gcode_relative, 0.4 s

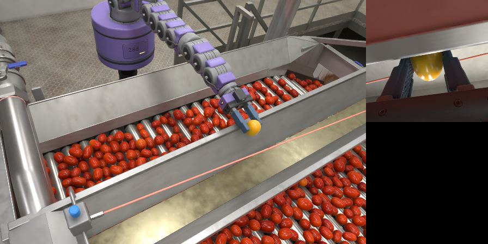R 1008 41 474, 97 2 -26, -2 100 0, 43. Base. Camera 1359 -478 1109, -54 39 -75, 50 86 9

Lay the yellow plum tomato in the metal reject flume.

G91 G1 X0.0 Y-0.1 Z-3.4 A0.0 B0.2 C-0.1 S40.8
